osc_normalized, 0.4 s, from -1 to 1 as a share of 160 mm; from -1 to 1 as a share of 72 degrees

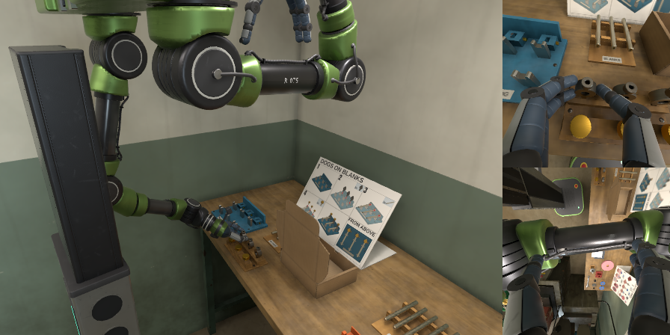R 261 -219 1630, 0 0 -100, 100 0 0, 126, tips 0 -75 146, 12 74 147, -12 74 147. L 429 146 896, 81 -10 -57, -12 -99 0, 27, tips 0 22 146, 12 -21 147, -12 -22 147. Base. Camera -189 -737 1642, 55 74 -39, 80 -60 0

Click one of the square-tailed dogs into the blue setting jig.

[0.000, 0.000, 0.000, 0.000, 0.000, 0.000, -1.00, 0.000, 0.000, 0.000, 0.000, 0.000, 0.000, 0.000, 0.000, 0.000, 0.001, -0.002, 0.140, 0.000, 0.000, 0.000, 0.87, 0.000, -0.093, -0.039, 0.000, 0.072, -0.025, 0.000, 0.085, -0.030, 0.000, 0.000, 0.000]
